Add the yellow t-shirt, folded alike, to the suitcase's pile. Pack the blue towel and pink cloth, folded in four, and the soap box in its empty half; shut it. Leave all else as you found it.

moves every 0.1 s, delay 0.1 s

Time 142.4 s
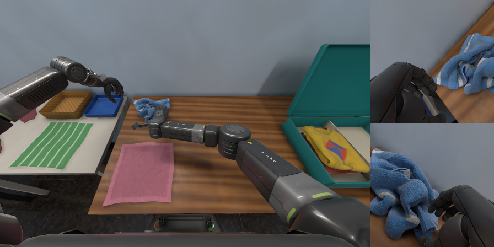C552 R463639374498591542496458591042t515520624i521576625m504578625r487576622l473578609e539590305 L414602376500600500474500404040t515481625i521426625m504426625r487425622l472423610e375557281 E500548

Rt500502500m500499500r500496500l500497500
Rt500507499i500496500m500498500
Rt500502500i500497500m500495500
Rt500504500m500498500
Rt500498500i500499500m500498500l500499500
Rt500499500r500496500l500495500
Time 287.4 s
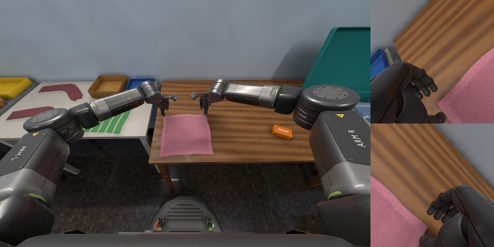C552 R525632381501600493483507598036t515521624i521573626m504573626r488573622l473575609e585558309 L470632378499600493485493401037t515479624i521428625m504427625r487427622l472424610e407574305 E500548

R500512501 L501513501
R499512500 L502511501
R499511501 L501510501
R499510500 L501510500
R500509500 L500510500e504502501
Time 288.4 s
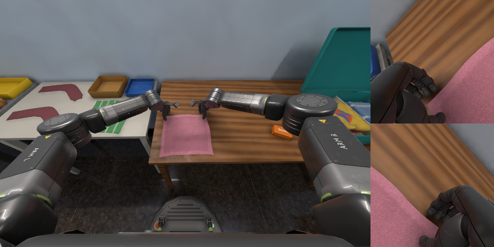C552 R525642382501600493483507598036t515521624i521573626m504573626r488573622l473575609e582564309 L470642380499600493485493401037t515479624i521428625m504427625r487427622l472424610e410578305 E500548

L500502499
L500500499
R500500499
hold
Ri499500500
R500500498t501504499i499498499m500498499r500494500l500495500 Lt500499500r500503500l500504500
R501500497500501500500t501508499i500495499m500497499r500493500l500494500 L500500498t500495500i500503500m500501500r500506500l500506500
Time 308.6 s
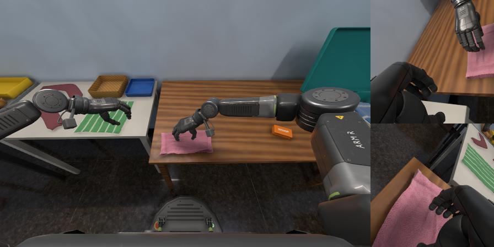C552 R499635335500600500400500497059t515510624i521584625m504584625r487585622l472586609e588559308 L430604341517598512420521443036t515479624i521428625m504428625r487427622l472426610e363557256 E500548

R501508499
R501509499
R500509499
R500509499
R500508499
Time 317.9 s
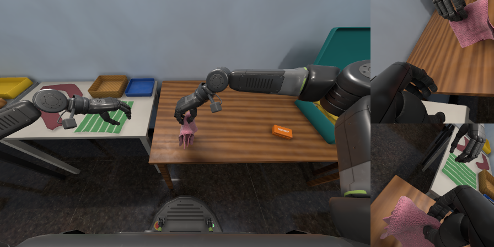C552 R499604337500600500400500503008t516538623i521561625m504561625r487556622l472557610e592541306 L430604341517598512420521443036t515479624i521428625m504428625r487427622l472426610e363556256 E500548

hold
hold
hold
hold
hold
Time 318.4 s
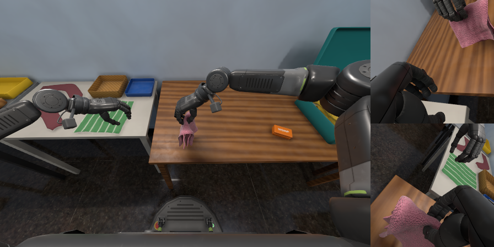C552 R499604337500600500400500503008t516538623i521561625m504561625r487556622l472557610e592541306 L430604341517598512420521443036t515479624i521428625m504428625r487427622l472426610e363556256 E500548

hold
hold
hold
hold
hold
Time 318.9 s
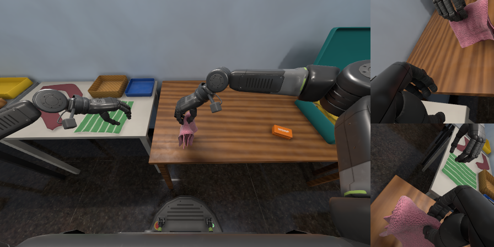C552 R499604337500600500400500503008t516538623i521561625m504561625r487556622l472557610e592541306 L430604341517598512420521443036t515479624i521428625m504428625r487427622l472426610e363556256 E500548

hold
hold
hold
hold
hold
hold
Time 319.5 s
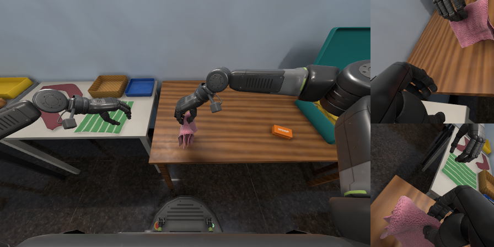C552 R499604337500600500400500503008t516538623i521561625m504561625r487556622l472557610e592541306 L430604341517598512420521443036t515479624i521428625m504428625r487427622l472426610e363556256 E500548

hold
R503497500501503501500
R506495501501505501500
R509494502500506502500
R510493502500506502500
R511493503500507502500
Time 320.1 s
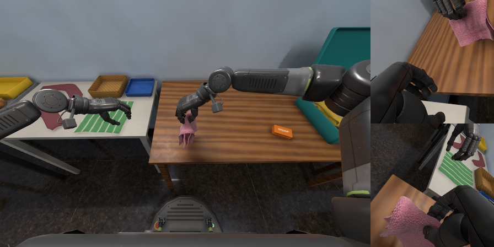C552 R501603338499600500400499509008t516538623i521561625m504561625r487556622l472557610e595540304 L430604341517598512420521443036t515479624i521428625m504428625r487427622l472426610e363556256 E500548

R512492503501508502500
R513492503501509502500
R514492503501509502500
R515492503500510502500
R516492504500511502500
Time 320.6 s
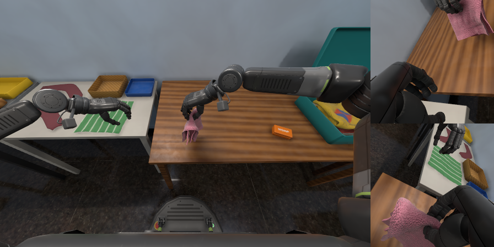C552 R508599340495600502403495524008t515538623i521561625m504561625r487556622l472557610e601537300 L430604341517598512420521443036t515479624i521428625m504428625r487427622l472426610e363557256 E500548

R517490505501511502500e514490488
R518490505501512502500e513490487
R518490505501512502500e513490486 Le500497500
R519491505501512503500e513491486
R520489506502512503500e515491484
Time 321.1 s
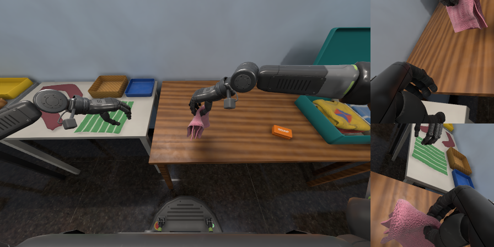C552 R515596343493600504409492541007t515538623i521561625m504561625r487556622l472557610e607533293 L430604341517598512420521443036t515479624i521428625m504428625r487427622l472426610e363556256 E500548

R521492506501513502500
R521491506502514502500
R522492506502514502500
R522492507502514502500
R523492507501514502500
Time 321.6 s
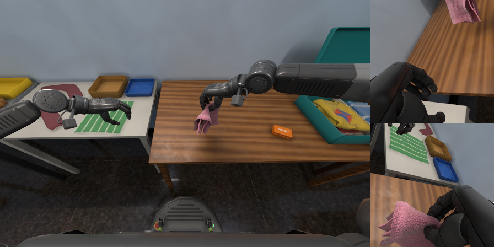C552 R525591347490599509422486561007t514538623i521561625m504561625r487556622l472557610e614531286 L430604341517598512420521443036t515479624i521428625m504428625r487427622l472426610e363556257 E500548

R522493507501514502500m500496498
R523493507502514502500
R523494508502514502500e510499487
R524494508502514502500e509498487
R524494508502514502500e509499487
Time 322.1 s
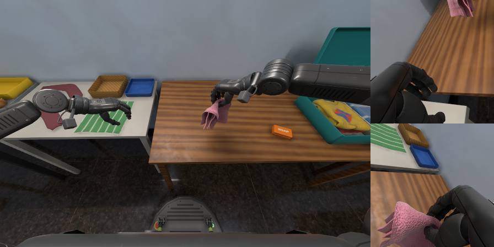C552 R536589351489598514439482577007t514538623i521561625m504561625r487556622l472557610e618530280 L430604341517598512420521443036t515479624i521428625m504428625r487427622l472426610e363556257 E500548

R523495507502514501500e509505489
R523494508502513501500e508505490
R523494508502513501500e507505491
R523495508502513501500e507504491
R522495507503513501500t503512496e506505492
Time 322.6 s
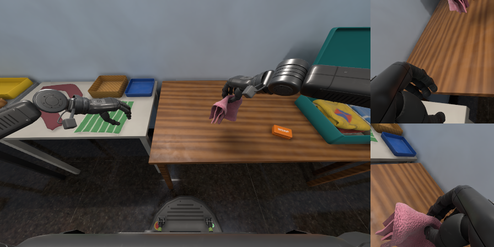C552 R546587355490598519456479587007t513538623i521561625m504561625r487556622l472557610e622532275 L430604341517598512420521443036t515479624i521428625m504428625r487427622l472426610e363556257 E500548

R521495507503512501500e505502492
R521496507503512501500
R520497507502511500500
R520497507502511500500
R519497507502510500500
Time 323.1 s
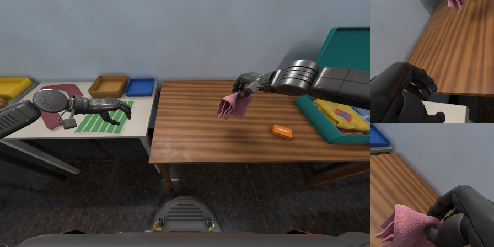C552 R556585359493597524474475593007t513539623i521560625m504561625r487557622l472557610e624534271 L430604341517598512420521443036t515479624i521428625m504428625r487427622l472426610e363556257 E500548

R518497507502510500500
R517497506502510500500
R516498506502509500500
R515498505502508500500
R514498505502507500500
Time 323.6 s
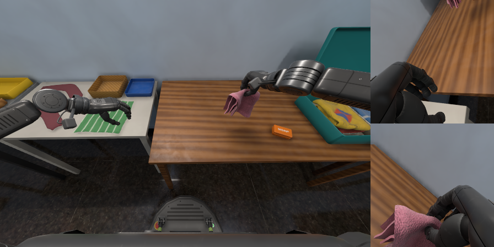C552 R565584362497596528489472595007t513539623i521560625m504561625r487557622l472557610e625535270 L430604341517598512420521443036t515479624i521428625m504428625r487427622l472426610e363556257 E500548

R513498504502507500500
R512499504502506500500
R510499504501506500500
R509499503501505500500
R505499502
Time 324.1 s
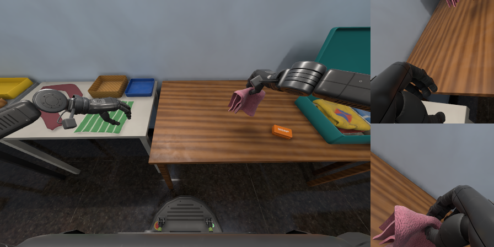C552 R571584365500595531500469595007t512539623i521560625m504561625r487557622l472557610e626536270 L430604341517598512420521443036t515479624i521428625m504428625r487427622l472426610e363556257 E500548

hold
hold
hold
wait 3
R499499499
hold
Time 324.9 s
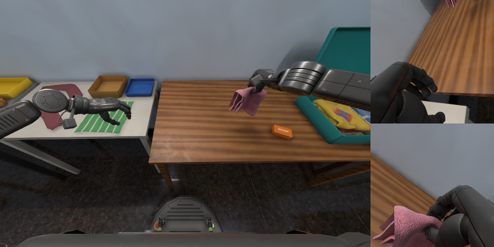C552 R571584365501595531501469595007t512539623i521560625m504561625r487557622l472557610e626536270 L430604341517598512420521443036t515479624i521428625m504428625r487427622l472426610e363556257 E500548

hold
hold
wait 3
B500498500
B501494500
B501488500
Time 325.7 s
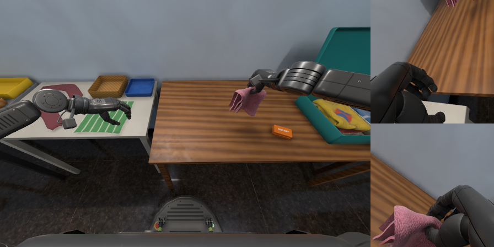C552 R571584365501595531501469595007t512539623i521560625m504561625r487557622l472557610e627536270 L430604341517598512420521443036t515479624i521428625m504428625r487427622l472426610e364556257 E500548

B502483501
B502478501
B503472501
B504467501
B504463501
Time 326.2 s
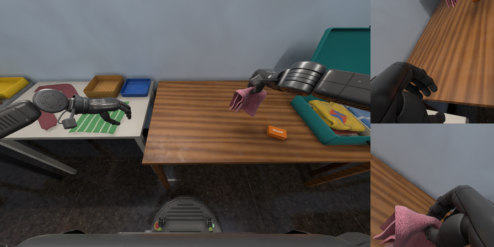C552 R571584365501595531501469595007t512539623i521560625m504561625r487557622l472557610e626536270 L431604341517598512420521444036t515479624i521428625m504428625r487427622l472426610e364556257 E500548

B505458501
B505454501
B505451502
B506447502
B507442502
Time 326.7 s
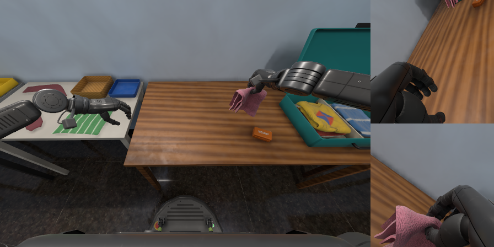C552 R571584365501595531501469595007t512539623i521560625m504561625r487557622l472557610e629536270 L430604341517598512420521444036t515479624i521428625m504428625r487427622l472426610e366556257 E500548

B507439501
B507436502
B507434502
B507431502
B507430502
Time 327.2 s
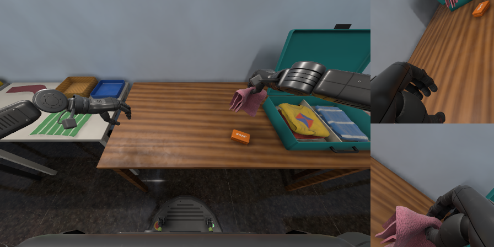C552 R571584365501595531501469595007t512539623i521560625m504561625r487557622l472557610e630536270 L430604341517598512420521444036t515479624i521428625m504428625r487427622l472426610e367556257 E500548

R501499499 B508428502
B508428502
B508427502
B508428503
B508428502
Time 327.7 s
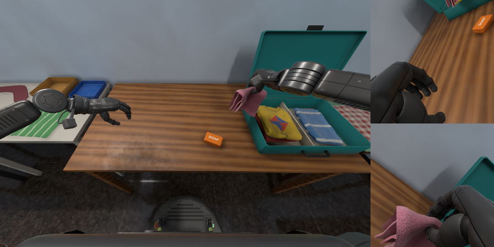C552 R571584365501595531501469595007t512539623i521560625m504561625r487557622l472557610e629536270 L430604341517598512420521443036t515479624i521428625m504428625r487427622l472426610e367556257 E500548

B508427502
B508427502
B508429503
B508432502
B508433502
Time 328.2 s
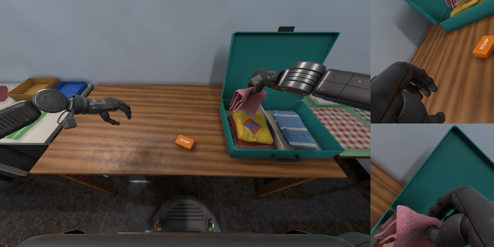C552 R571584365501595531501469595007t512539623i521560625m504561625r487557622l472557610e629536270 L430604341517598512420521443036t515479624i521428625m504428625r487427622l472426610e366556257 E500548

B507436502
B506439502
B506442501
B506445501
B506448502
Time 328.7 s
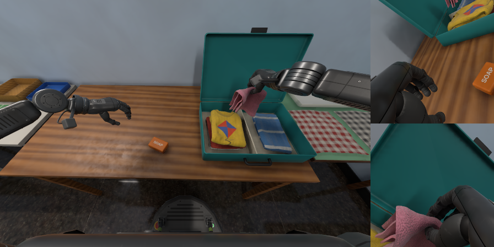C552 R571584365501595531501469595007t512539623i521560625m504561625r487557622l472557610e628536270 L430604341517598512420521443036t515479624i521428625m504428625r487427622l472426610e365556257 E500548

B505453502
B505457501
B504462501
B504466501
B503471501
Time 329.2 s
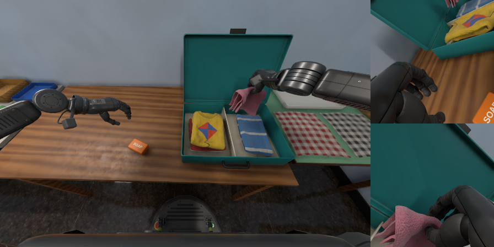C552 R571584365501595531501469595007t512539623i521560625m504561625r487557622l472557610e627536270 L430604341517598512420521443036t515479624i521428625m504428625r487427622l472426610e364556257 E500548

B503476501
B502481501
B501486500
B501492500
hold
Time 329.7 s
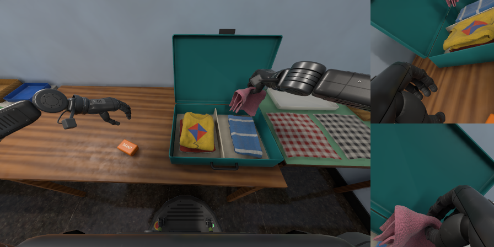C552 R571584365500595531501469595007t512539623i521560625m504561625r487557622l472557610e625536270 L430604341517598512420521443036t515479624i521428625m504428625r487427622l472426610e363556256 E500548

hold
hold
hold
hold
hold
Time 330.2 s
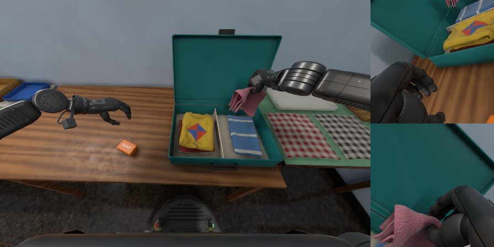C552 R571584365501595531501469595007t512539623i521560625m504561625r487557622l472557610e626536270 L430604341517598512420521443036t515479624i521428625m504428625r487427622l472426610e363556257 E500548

hold
hold
hold
hold
hold
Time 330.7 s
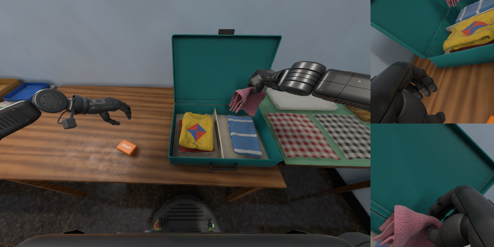C552 R571584365501595531501469595007t512539623i521560625m504561625r487557622l472557610e626536270 L430604341517598512420521443036t515479624i521428625m504428625r487427622l472426610e363556257 E500548

hold
hold
hold
hold
hold
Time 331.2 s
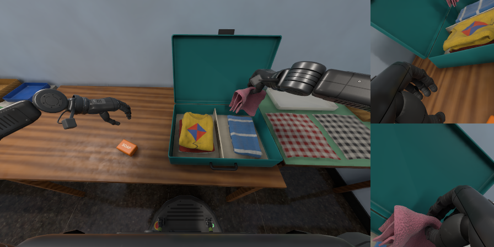C552 R571584365501595531501469595007t512539623i521560625m504561625r487557622l472557610e626536270 L430604341517598512420521443036t515479624i521428625m504428625r487427622l472426610e363556257 E500548

hold
R501500501
R502502503501500500500
R503504506502501500500
R504505506
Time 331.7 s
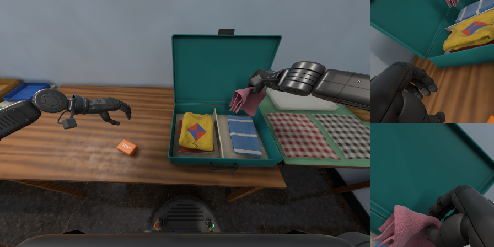C552 R572585366501595532501468595007t512539623i521560625m504561625r487557622l472557610e626537270 L430604341517598512420521443036t515479624i521428625m504428625r487427622l472426610e363556257 E500548

R504505507502501500500
R505505507502501500500
R505506507503501500500
R505507507503501500500
R505508506503501500500
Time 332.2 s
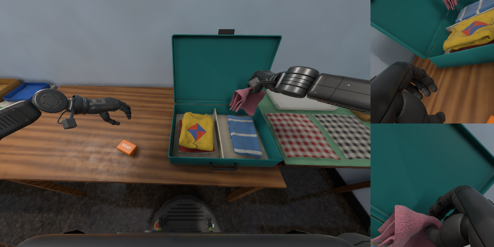C552 R574588370501594535503465593007t512539623i521560625m504561625r487557622l472557610e625539272 L430604341517598512420521443036t515479624i521428625m504428625r487427622l472426610e363556256 E500548

R505510505503501500500
R504510504504501500500
R504511503504501501500
R504512502504500501500
R504513500504500500500
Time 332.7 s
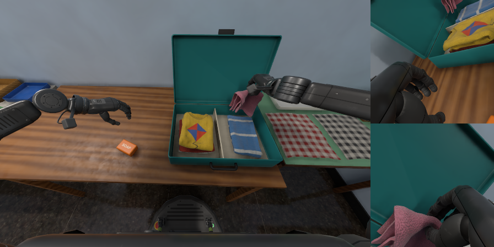C552 R576594373501591540504459591007t512539623i521560625m504561625r487557622l472557610e626543272 L430604341517598512420521443036t515479624i521428625m504428625r487427622l472426610e363556256 E500548

R503515498504500499500
R502515498504500500500
R502515498504500500500
R502514497504500500500
R501514494504500500500e502507497
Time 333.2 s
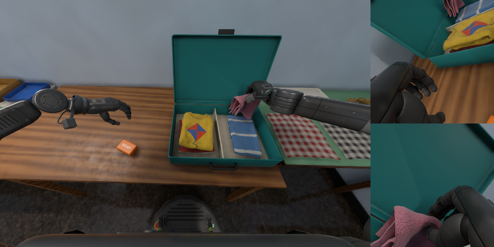C552 R577601372502589546503454589007t513539623i521561625m504561625r487557622l472557610e627548271 L430604341517598512420521443036t515479624i521428625m504428625r487427622l472426610e363556256 E500548

R500513491503500500500
R499511487503500500500
R499510483
R500509482
R500508482501500500500
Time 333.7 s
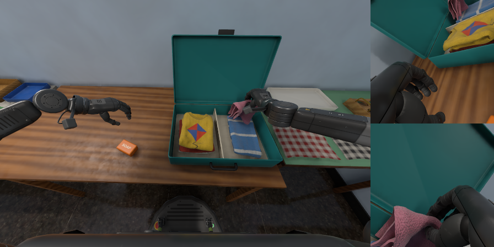C552 R577607366502587550503450587007t513539623i521561625m504561625r487557622l472557610e628551268 L430604341517598512420521443036t515479624i521428625m504428625r487427622l472426610e363556257 E500548

R500508483
R499508484
R499508485
R499507486
R500506487
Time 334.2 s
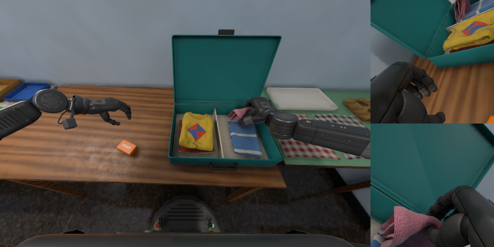C552 R576611359502587550503450586007t513539623i521561625m504561625r487557622l472557610e630554264 L430604341517598512420521443036t515479624i521428625m504428625r487427622l472426610e363556257 E500548

R500506488
R500505489
R500505490
R500504491
R500503492
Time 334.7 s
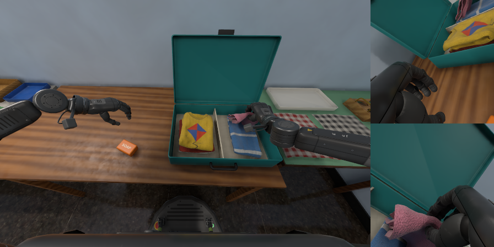C552 R576614354502587550503450586007t513539623i521561625m504561625r487557622l472557610e631555261 L430604341517598512420521443036t515479624i521428625m504428625r487427622l472426610e363556257 E500548

R500501495
hold
hold
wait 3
R500501497
R500502495
